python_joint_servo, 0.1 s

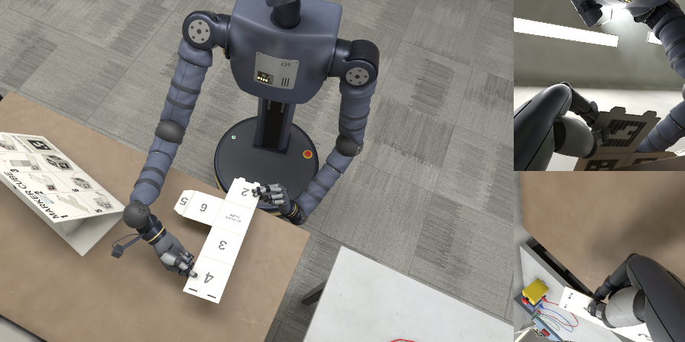R joints 43 12 -11 68 65 -72 109, 709 -85 127, 33 94 9, 27 0 -96, 0, tips 15 38 125, 17 52 126, 6 43 74, -10 40 66, -22 39 60. L joints 10 14 -35 63 -12 94 22, 406 21 39, 37 -86 34, 41 -18 -89, 0, tips 15 -41 123, 24 -51 126, 6 -51 125, -10 -43 55, -22 -42 50. Torso joints 648. Base. Camera 831 82 1196, -40 -6 -91, -24 97 4
right.servo_j([0.750, 0.202, -0.188, 1.185, 1.127, -1.263, 1.899])
right.gripper.move(0.000)
right.move_thumb(0.015, 0.038, 0.125)
right.move_index(0.017, 0.052, 0.126)
right.move_middle(0.006, 0.043, 0.074)
right.move_ring(-0.010, 0.040, 0.066)
right.move_little(-0.022, 0.039, 0.060)
left.servo_j([0.171, 0.238, -0.618, 1.107, -0.201, 1.646, 0.381])
left.gripper.move(0.000)
left.move_thumb(0.015, -0.041, 0.123)
left.move_index(0.024, -0.051, 0.126)
left.move_middle(0.006, -0.051, 0.125)
left.move_ring(-0.010, -0.043, 0.055)
left.move_little(-0.022, -0.042, 0.050)
torso.move(0.648)
base.move(0.000, 0.000, 0.000)

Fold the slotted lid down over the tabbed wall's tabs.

right.servo_j([0.747, 0.203, -0.186, 1.193, 1.127, -1.260, 1.896])
right.move_thumb(0.017, 0.055, 0.118)
right.move_index(0.019, 0.039, 0.119)
right.move_middle(0.006, 0.043, 0.071)
right.move_ring(-0.010, 0.040, 0.063)
right.move_little(-0.021, 0.039, 0.057)
left.servo_j([0.164, 0.240, -0.616, 1.118, -0.197, 1.634, 0.384])
left.move_thumb(0.021, -0.077, 0.101)
left.move_index(0.017, -0.029, 0.114)
left.move_middle(0.004, -0.031, 0.113)
left.move_little(-0.022, -0.042, 0.051)
